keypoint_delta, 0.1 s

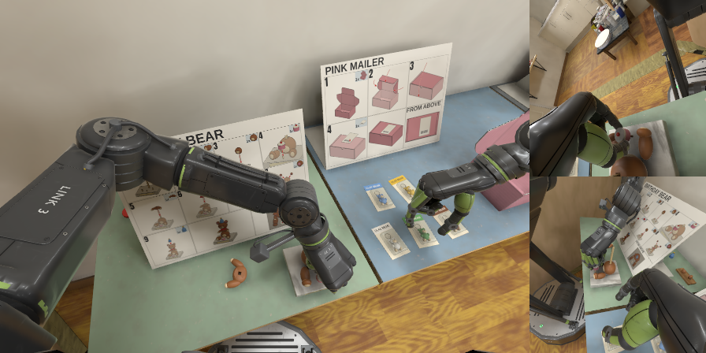R 321 464 223, -11 91 -41, -97 0 26, 28, tips 15 17 125, 15 77 125, 7 43 74, -10 41 66, -21 39 59. L 124 574 157, 9 99 14, -60 -6 80, 8, tips 15 -31 124, 15 -62 125, 7 -45 63, -10 -42 56, -22 -42 51. Base. Head 0 53. Camera 627, 0 80 60, 100 0 0

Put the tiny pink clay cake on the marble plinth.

R500500500503500499495500501t500500500i500501500m500500500r500500500l500500500 L500506501506500494497499506t501489497i501511497m500501501r500500500l501501500
